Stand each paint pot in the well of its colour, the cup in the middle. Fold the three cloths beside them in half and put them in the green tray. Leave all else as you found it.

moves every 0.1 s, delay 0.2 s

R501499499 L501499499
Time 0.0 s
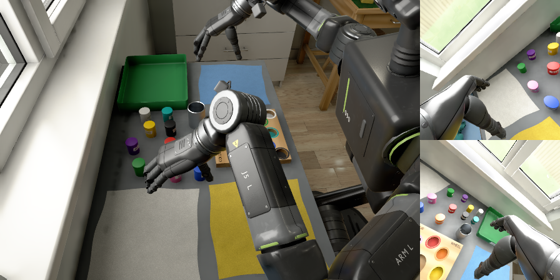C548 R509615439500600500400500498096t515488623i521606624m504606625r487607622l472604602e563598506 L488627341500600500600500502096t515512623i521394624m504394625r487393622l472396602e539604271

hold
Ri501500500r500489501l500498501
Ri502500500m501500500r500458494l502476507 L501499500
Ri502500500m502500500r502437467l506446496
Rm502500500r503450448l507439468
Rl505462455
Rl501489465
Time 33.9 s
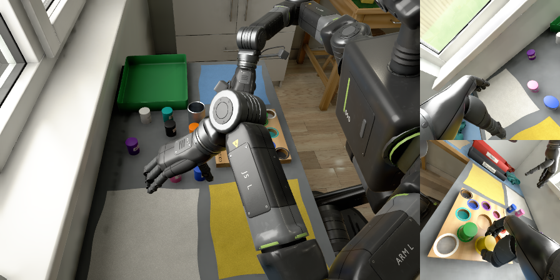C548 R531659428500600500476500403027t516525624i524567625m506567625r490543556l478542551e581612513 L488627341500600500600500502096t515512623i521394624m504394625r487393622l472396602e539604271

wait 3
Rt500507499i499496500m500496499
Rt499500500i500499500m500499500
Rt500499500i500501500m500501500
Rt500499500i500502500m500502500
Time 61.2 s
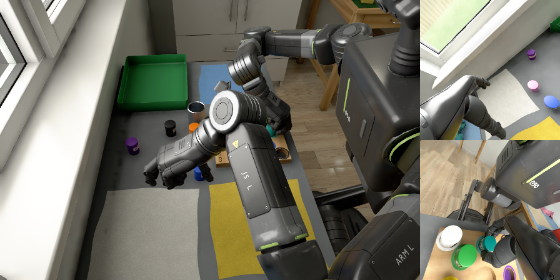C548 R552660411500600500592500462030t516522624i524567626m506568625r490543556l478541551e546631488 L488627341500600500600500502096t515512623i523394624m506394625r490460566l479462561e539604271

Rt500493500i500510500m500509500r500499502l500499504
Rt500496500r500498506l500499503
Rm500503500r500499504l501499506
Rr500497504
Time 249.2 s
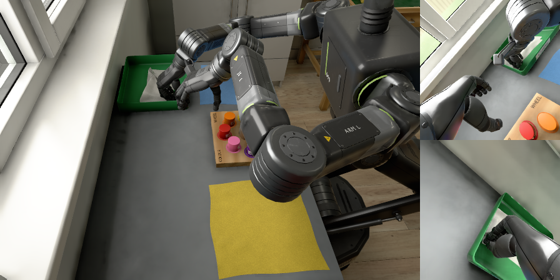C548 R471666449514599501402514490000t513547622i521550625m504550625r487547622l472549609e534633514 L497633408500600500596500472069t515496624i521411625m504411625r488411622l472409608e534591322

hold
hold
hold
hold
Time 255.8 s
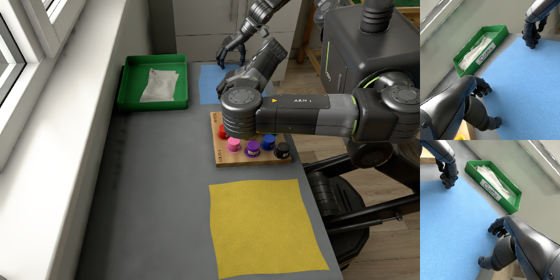C548 R525667508501600500402501479061t515509625i521585626m504585625r487586622l473585610e608592557 L525667457501600500598499480061t515492625i521415625m504415625r488414622l472412609e522617377

hold
hold
Rt500502500i500498500m500498500r500498500 Lt500498500i500502500m500502500r500502500l500502500
Rt500508500i500496500r500494500l499498499 Lt500492500i500505500r500507500l500507500
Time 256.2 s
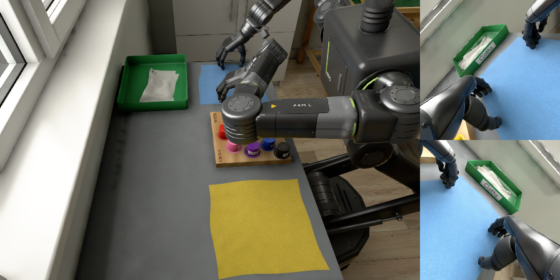C548 R525667508500600500402500479061t515509625i521585626m504585625r487586622l473585610e608592557 L525667457500600500598500480061t515492625i521415625m504414625r488414622l472412609e523619377

Rt501518498i500491499m500495499l499497499 Lt501482499i500509500m500505500
Rt501524496i500488499m501493499r500495500l500496499 Lt501477497i500512499m500507500r500505500l500505499
Rt501517497m500492499r500495500l500496499 Lt501485497m500508499r500505500l500504500
Rt500507499i500493499m500494500r500494500l500495500 Lt500494498m500507499r500506500l500505500
R501499500t499496501i500497500m500498501r500497500l500498500 Lt500504501i500499500m500504500r500503500l500502500
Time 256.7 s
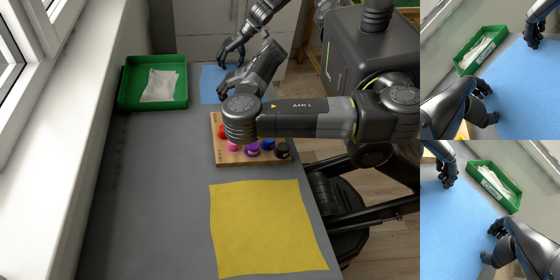C548 R525667507500600500402500479035t516528622i521577625m504579624r488579622l472581610e608592557 L525667457500600500598500480035t516472623i521426625m504418625r488421622l472420609e523619377

Rt499487502i500503500m500503501r500502500l500503500 L501499499t499512502i500494501m500499501r500497500l500497500
Rt499483502i500507501m500505501r500506500l500506500 Lt499516502i500491501m500497501r500494500l500494500
Rt500486502m500505501 Lt499513502m500497501r500494500l500495500
Rt500492501m500505501 Lt500507501i500493501m500497501
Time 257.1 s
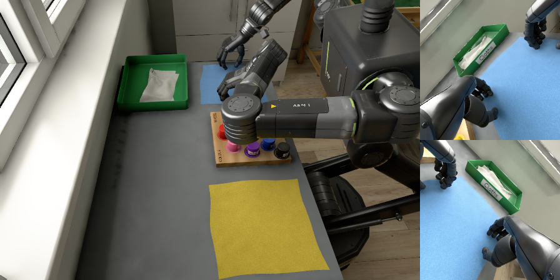C548 R525667508501600500402501479038t515523623i521576625m504577625r488577622l472580609e608592557 L525667457500600500598500480038t516477623i521425625m504422625r488423622l472421609e523619377

Ri500503500 Lt500503500i500495500m500496500
Rm500504501
Rt500502500i500499500m500502501r500498500l500498500 Lt500499500i501499500m500499501r500502500l500502500
Ri500499500m500501500l500499500 Lt500494500i500502500m500501500r500505500l500505500
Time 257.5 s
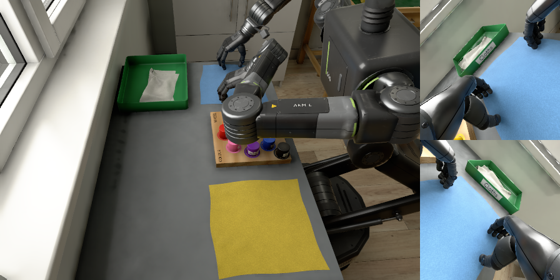C548 R526667508500600500402501479052t515513625i521580625m504580625r488581622l472583609e608592557 L525667457500600500598500480053t515487625i521419626m504419625r488418622l472417609e523619377

Rt500507499i500497500m500499500r500494499l500494500 Lt501487499i500506500m500503500r500506500l500505500
Rt500512498i500494499m500497499 Lt501481497i500510499m500505499
Rt501516497i500492499m500496499r500496500l500495500 Lt501479495i500513498m500507499r500504500l500503500
Rt501520496i500488498m500493499r500497500l500496500 Lt499508501i500501500m500502501r500499500l500499500
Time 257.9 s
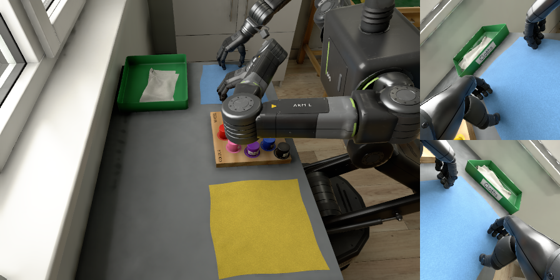C548 R525667508500600500402501479049t515515624i521580625m504579625r488578622l472581610e608592557 L525667457500600500598500480046t515482624i521420625m504420625r488423622l472421609e523619377

Rt499494502i500499501m500499501r500500501l500500499 Lt499513503i500498501m500502501r500500499l501500500
Rm500500501r500501500l500501500
Rt499489502i500503501m500499501r500499500l501500500 Lt500502500i500502500m500502500r500503500l500503500
Rl500499500 Lt500495499m500501500r500506500l500506500
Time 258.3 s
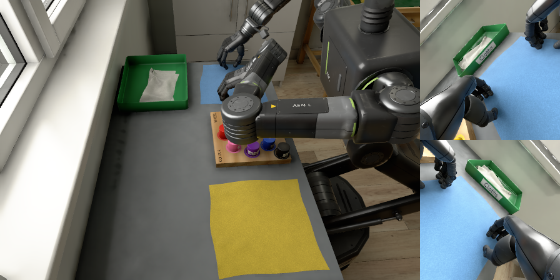C548 R525667508501600500402501479029t515528623i521570625m504574624r488574622l472576609e608592557 L525667457500600500598500480038t515479624i521426625m504425625r488425621l473422609e523619377

Rt500498500 Lt501489498i500505499m500503499
Rt500499500m500498500 Lt501485497i500507499m500504499
Lt500504500i500499500m500503500r500497500l500498500
Lt499509502r500497500l500497500
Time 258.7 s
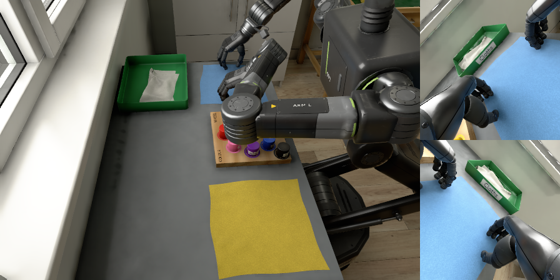C548 R525667508500600500402500479037t515521624i521572625m504573625r488573622l472575609e608592557 L525667457500600500598500480030t515472623i521430625m504426625r488430621l473428609e523619377

Rm500498500 Li500496501m500501501
Lt500504501i500497501
hold
Rm500497500
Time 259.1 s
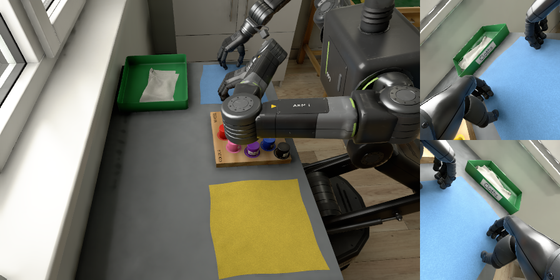C548 R525667508500600500402500479037t515521624i521573625m504573625r488573622l472575609e608592557 L525667457500600500598500480036t515478625i521428626m504427625r488427621l473425609e523619377

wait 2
R503498498 L501498500
R504497498500500501500t500497500i500503500m499501500r500503500l500503500 L501497500t500502500i500497500m500499500r500498500l500498500
R503496498t500491500i500509500m499509500r500509500l500508500 L501496500t500508500i500492500m500493500r500492500l500492500
R502495498t500486500i500514500m500516500r500513500l500514500 L501496500t500513500i500488500m500487500r500487500l500487500
Rt500485500i500515500m501517500r500515500l500514499 L501496500501500501500t500517500i500485500m500483500r500485500l500487499
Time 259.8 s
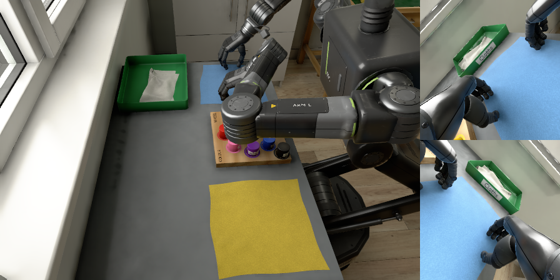C548 R526667508500600500402500479037t515520624i521573625m504571625r488574622l472576609e609591557 L525667457501600500598499480037t515479625i521426626m504428626r488427621l473425609e523619377

R500497499 Lr500488500
Rl501503499
Ll500498499
Rr500501500
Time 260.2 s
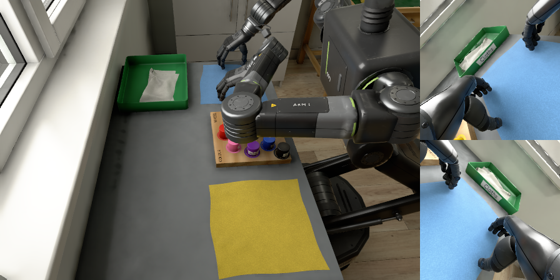C548 R526666507500600500402500479072t515504624i521590625m504591626r488591622l472592608e609591557 L525666457500600500598500480072t515497625i521410626m504410626r488409622l472410609e523618377

R501499499 Ll500499500
hold
hold
R501500499 Ll500499500
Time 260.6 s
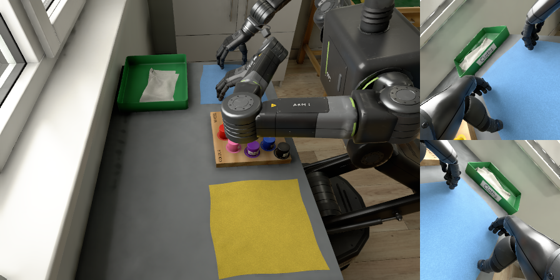C548 R526666507500600500402500479074t515503624i521591625m504591625r487592622l473593608e609591557 L525666457500600500598500480074t515498625i521409626m504409626r488408621l472408608e523618377

L501500499
hold
hold
R501500499 L500500499
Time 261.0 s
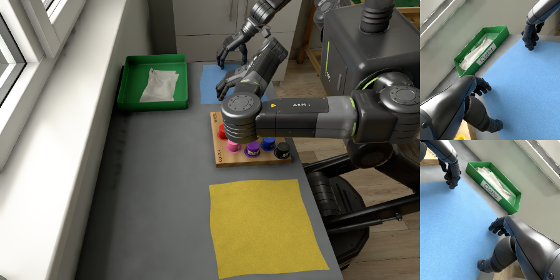C548 R526666507500600500402500479074t515503624i521591625m504591625r487592622l473593608e609591557 L525666457500600500598500480074t515498625i521409626m504409626r488408621l472408608e523618377

L500501499
R501501499 L501502499
R501502499 L501502499
R501502499 L501502499
R500501499
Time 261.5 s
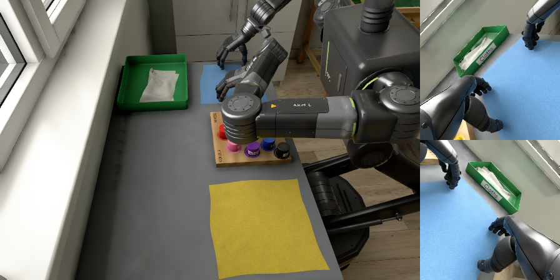C548 R526667507500600500402500479074t515503624i521591625m504591625r487592622l473593608e609591557 L525667457500600500598500480074t515498625i521409626m504409626r488408621l472408608e523619377

hold
hold
Rm499501500
R501500500
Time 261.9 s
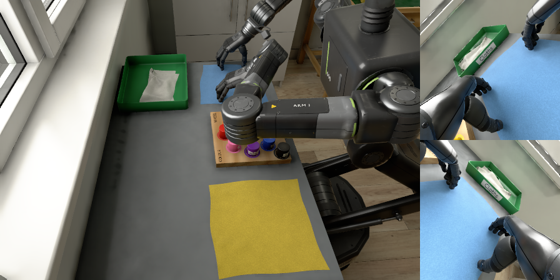C548 R526667507499600500402499478073t514502624i521591625m504591625r487592622l473593608e609591557 L525667457499600501598501480074t515498625i521409626m504409625r488408621l472408608e523619377

Rt500504500i500497500m500497500r500498500l500498501 Lt500498500i500501500m500503500r500503500l500503501
Rt501510500i500491500m500491500r500492500l500492501 Lt500493500i500507500m500508500r500509500l500509501
Rt500513500i500488500m500488500r500488500l500488501 Lt500489500i500510500m500512500r500512500l500512501
Rt500513500i500488500m500488500r500488500l500488500 Lt500489500i500510500m500512500r500512500l500510499
Rt500511500i500495500m500489500r500494500l500496500 Lt500489500i500510500m500512500r500505500l500502499
Rt500504500i500495500m500495500r500495500l500497500 Lt500490500i500505500m500505500r500505500l500502500
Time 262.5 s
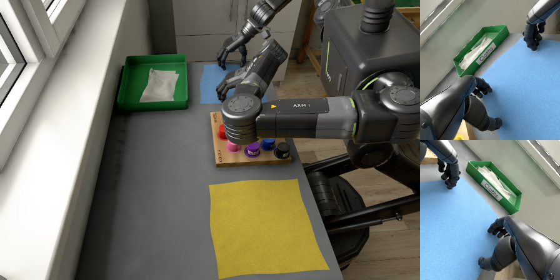C548 R526667507499600500402499478058t515510624i521581625m504584625r488582622l473582609e609591557 L525667457499600501598501480061t515492625i521417626m504415625r488418621l473420610e523619377

Rt500503500m500495500 Lt500497500i500505500m500505500
Rt500504500r500497500 L500501499t500496500m500504500
Lt500495500
R501501499t500502500m500499500r500498500l500498500
Rt501514498i500493499m500496499r500495500l500495500 Lt501494499i500504499m500502499r500503500l500503500
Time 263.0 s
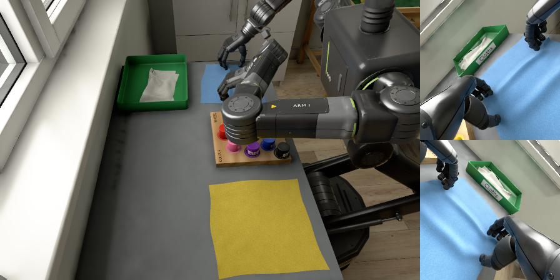C548 R526667507499600500402499478047t515514624i521575625m504578626r488575622l473577609e609591557 L525667457500600501598500480047t515486625i521425626m504422626r488425622l473423609e523619377

Rt502527494i500486497m500493498l500495500 Lt502481497i500511498m500506499r500507500l500507500
Rt503532492i499484496m500490498r500496500l500496500 Lt503471493i499516496m500508498
Rt502520495i499490498m500492499r500495500l500495500 Lt502477495i500512498r500505500l500505500
Rt500501501i500497501r500494500l500494500 Lt500492498i500505499m500507499r500506500l500505500
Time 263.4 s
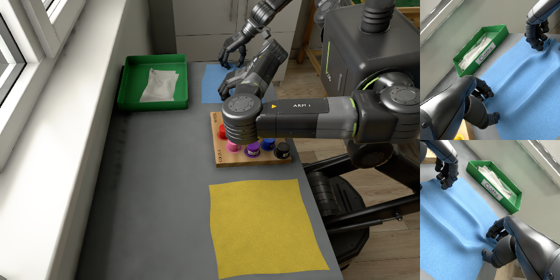C548 R526668507500600500402500479014t516537620i521562623m504572624r488570622l473572609e609591557 L525667457500600501598500480023t516470623i521436624m504427625r488431622l472429609e523619377

Rt499492504i500501502r500493500l500493500 Lt499505502i500500501m500505500r500506500l500506500
Rt499491504m500496501r500494500l500494500 Lt499508503m500504501r500505500l500505500
Rt499493503i500501501r500495500l500495500 Lt499508503i500498502r500504500l500504500
Rt499495502r500496500 Lt499506502l500503500
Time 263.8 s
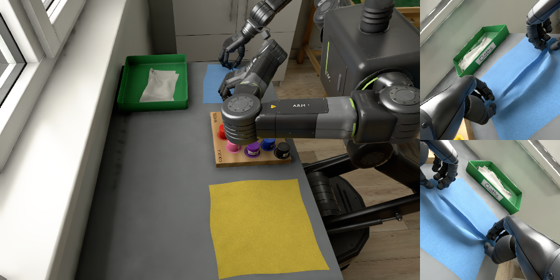C548 R526668507499600500402499478012t516536622i520559624m504567624r488563622l472564609e609591557 L525667457500600501598501480014t516465622i521441623m504431624r488437622l472435610e523619377

Rr500497500l500497500 Lm500503500r500503500l500503500
Rm500498500r500497500
Rt500497500l500498500 Lt500502500r500502500
Rt500497501 Ll500501500
Rt500497501
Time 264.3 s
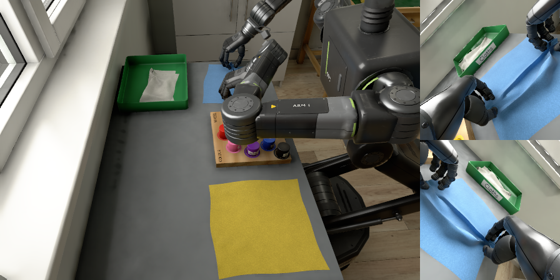C548 R526667507499600500402499478015t515532623i520560624m504565625r488558622l472560609e609591557 L525667457499600501598501480020t515471623i521439625m504432625r488441622l472439610e523619377

Rt500497501 Lt500501501
Lt500501501
hold
Ri501501501
Rt500499500i500499500m500498500 Lm500503500
R502500500t501509497i500494498m500495499 L502499499i500498500m500502500r500498500l500498500
R502499500500500499500t502521492i499488496m500492498l500499500 L502497499t500502500i500495501m500501500r500493500l500493500
Rt503528488i499485494m500490497 L502495499t500504500i500492501m500499500r500491500l500489500
Rr500498500l500499500 L502493500t500502500i500495500m500499500r500492500l500492500
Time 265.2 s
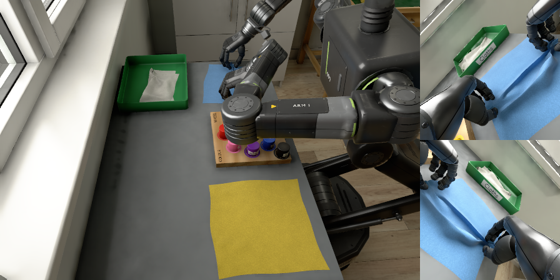C548 R526667507499600500402499478012t516534623i521558624m505564625r488557622l472559609e609591557 L525667457500600501598501480021t515472624i521439625m504432626r488441622l472439610e523619377

Rt503522490i500486495m500493498l500498500 L502493500t500506500i500492500m500494500r500490500l500491500
Ri500485494m500494498r500497499l500498500 L503494500t500511500i500488500m500489500r500489500l501488500
R500499499t503523489i500484494m500493498r500497499l500497500 L503495500r500489500
Ri499483493m500492497r500497500l500497500 L503496500r500494500
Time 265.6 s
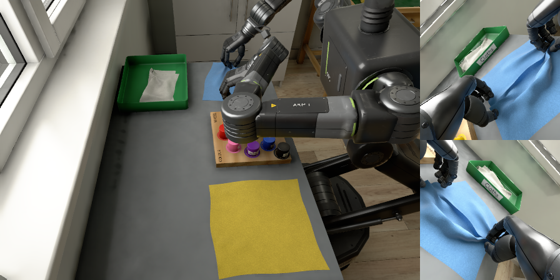C548 R526667507500600500402500478000t516541621i520556624m504558624r488556622l472558609e609591557 L526665457500600500598500480029t515476624i521431625m504431625r488431622l472428610e523618377

Rt503524488i499482493r500497500 L503498499
L504499499
Rt504525488m501493497l501499500
Ri504482493r500498500
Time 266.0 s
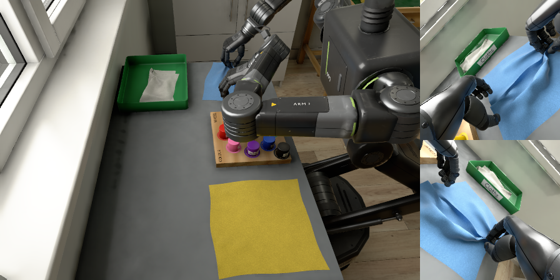C548 R526667507500600500402500478000t515541622i518556625m504556624r487553622l472554609e609591557 L526664458500600500598500480049t515485624i521421626m504421626r488421622l473418610e523618378

Rl500499500 L501499499
Rt503526487i501481492m500492497l500499500
Rr500498499l500498500 L501499499
Rt499528486i491484493r500498499
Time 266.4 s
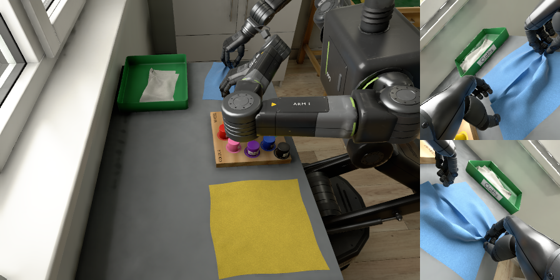C548 R526667508500600500402500478000t519540622i526554625m505556624r487552622l473553609e609591557 L527664458500600500598500480050t515486624i521421626m504421626r488421622l473418610e523618378

Rm500490496
Ri494482492
Ri502480492r501498500
Rt504528486l500499500
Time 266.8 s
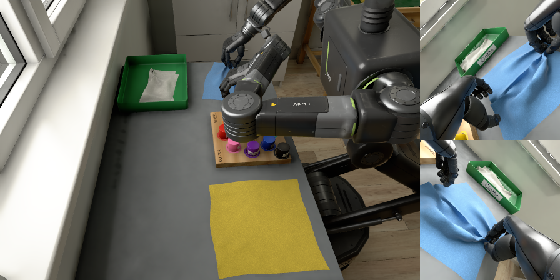C548 R526667507500600500402500478000t515541622i518555625m504555624r487551622l473552609e609591557 L527664457500600501598500480050t515486624i521421626m504421626r488421622l473418610e523618378

hold
Rt504529486i501480491
Lt500502500i500498500m500498500r500498500l500498500
Rm502491496 L498499503500500499500t500503500i500497500m500497500r500497500l500497500
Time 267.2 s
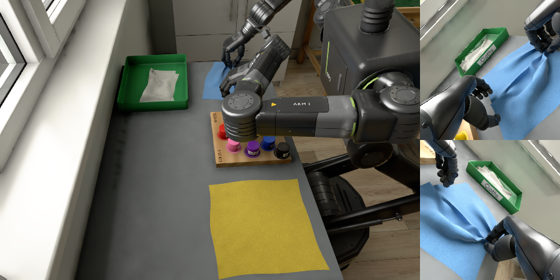C548 R526667507500600500402500478000t515540623i518554626m503555624r488550622l472551609e609591557 L527664458500600500598500480050t515486624i521421626m504421626r488421622l473418610e523618378

Rr500498499 L496498507r500497500
Rm501491496 L495499510500500499500
L495501509
L496504506
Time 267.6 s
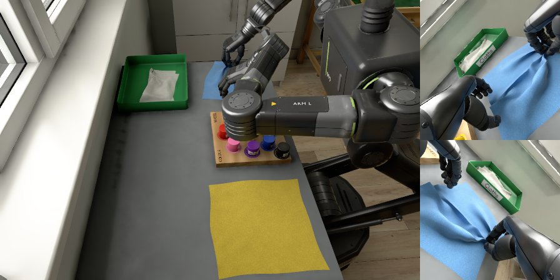C548 R526667507500600500402500478000t515540623i518554626m504555625r488550622l472550609e609591557 L526664460501600500598499480055t515488624i521418626m504418626r488418622l473415610e523618380

Rl500499500 L499506502
L500506500
L500505499
L500503499
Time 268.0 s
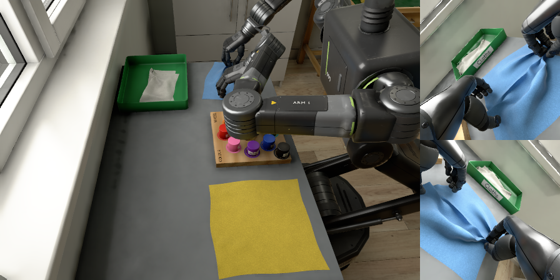C548 R526667507500600500402500478000t515540623i518554626m504555625r487549622l472550609e609591557 L525666462501600500598499480055t515489624i521418626m504418626r488417622l473415610e523619381

hold
hold
L502500499t500498500r500504500l500503500
L503500499t501492500i500503500m500502500r500506500l500506500
L503500499t500497500i500502500r500502500l500500499
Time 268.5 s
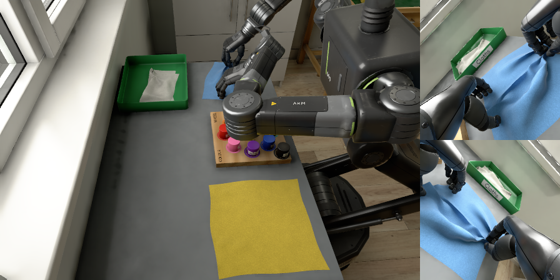C548 R526667507500600500402500478000t515540623i518554626m504555625r487549622l472550609e609591557 L524667462501600500598499480055t515489624i521418626m504418625r488418622l473415610e524620381

Rt504530485 L504500499t500495500i500505500m500505500r500504500l500503500
L504500499i500505500l500503500
L504500499t500496500i500505500m500505500r500505500l500505500e500497502
Rr500498500 L504500499t500497500i500505500m500505500l500504500
